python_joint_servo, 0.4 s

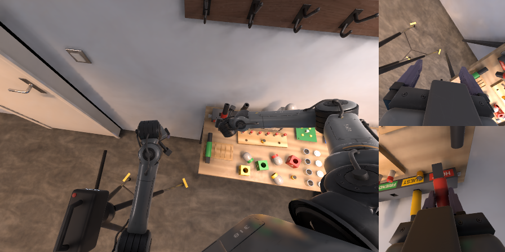R joints 27 57 -75 98 -23 -62 -45, 412 -383 120, 40 -36 -84, 67 74 0, 34. L joints 15 -4 -39 90 12 -100 27, 462 -11 241, 12 0 -99, 0 -100 0, 94. Torso joints 710. Base. Camera 207 -29 967, 31 -19 -93, -53 -85 0
right.servo_j([0.477, 1.001, -1.307, 1.715, -0.405, -1.074, -0.788])
right.gripper.move(0.034)
left.servo_j([0.267, -0.073, -0.675, 1.577, 0.214, -1.740, 0.465])
left.gripper.move(0.094)
torso.move(0.710)
base.move(0.000, 0.000, 0.000)

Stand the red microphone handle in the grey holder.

right.servo_j([0.728, 0.965, -1.795, 1.660, 0.246, -1.231, -1.072])
right.gripper.move(0.028)
